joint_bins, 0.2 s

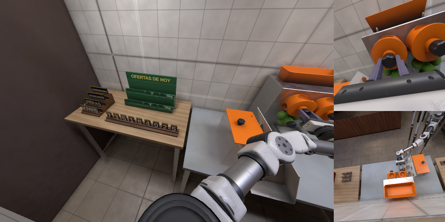R joints 36 93 113 43 -17 -76 80, 851 -578 324, 100 -1 -2, -1 -100 -5, 35. Torso joints 672. Base. Camera 253 21 712, 74 19 -65, 24 -97 0

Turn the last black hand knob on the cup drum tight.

130 132 139 128 118 130 202 57 128 128 128 128
